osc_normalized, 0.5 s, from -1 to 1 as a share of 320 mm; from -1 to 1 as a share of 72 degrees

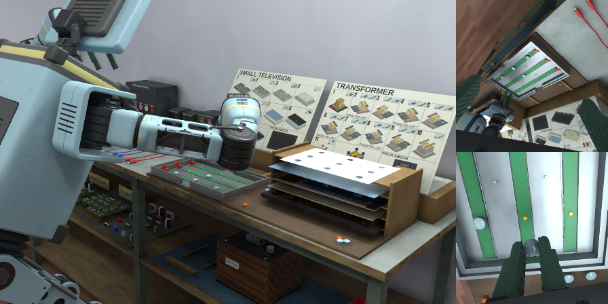R 539 -274 879, 0 0 -100, 99 13 0, 16. L 368 191 1174, 17 -45 -88, 86 50 -9, 110. Base. Camera -547 -1266 1353, 70 66 -28, 69 -72 3

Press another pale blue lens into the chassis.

[0.145, 0.318, -0.080, 0.000, 0.000, 0.000, 0.84, 0.000, 0.000, 0.000, 0.000, 0.000, 0.000, -1.00, 0.000, 0.000, 0.000]
